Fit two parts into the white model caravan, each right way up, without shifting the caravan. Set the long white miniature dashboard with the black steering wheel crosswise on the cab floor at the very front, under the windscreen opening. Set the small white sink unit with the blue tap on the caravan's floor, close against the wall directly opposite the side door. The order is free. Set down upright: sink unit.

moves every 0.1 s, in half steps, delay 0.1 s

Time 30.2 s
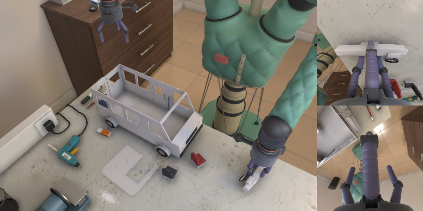C548 R452651479500600500417500555102e504543533 L579712360500600500474500403035e618586405

hold
L501490502
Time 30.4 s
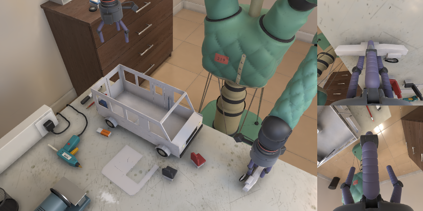C548 R452651479500600500417500555102e504543533 L579712360500600500474500403035e618586405

L501480502
L501460502
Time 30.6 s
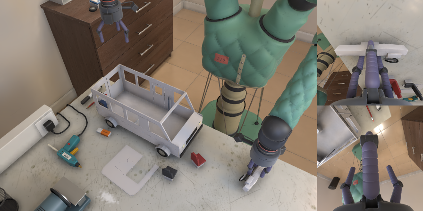C548 R452651479500600500417500555102e504543533 L579712360500600500474500403035e618586405

L499442503
L491424508
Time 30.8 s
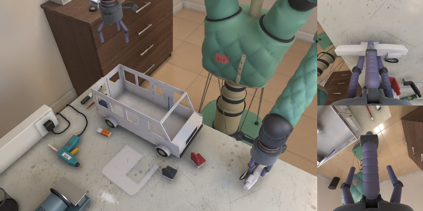C548 R452651479500600500417500555102e504543533 L579710360500600500474500403035e618585406

L481410515499498498500
L464404525498498497500
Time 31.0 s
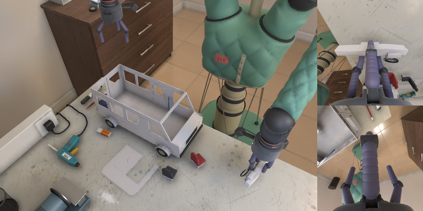C548 R453651479500600500417500555102e504543533 L578702360500600500474500403035e619581407

L447402536497496495500
L432406546494494495500
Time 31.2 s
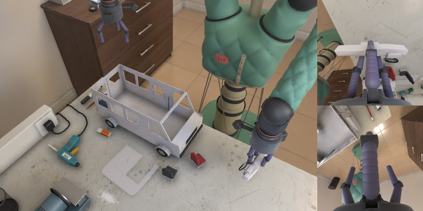C548 R453651479500600501417500555102e504543533 L576696362501600499475499403035e618575410

L422412553494494495500
L414416559495494493500
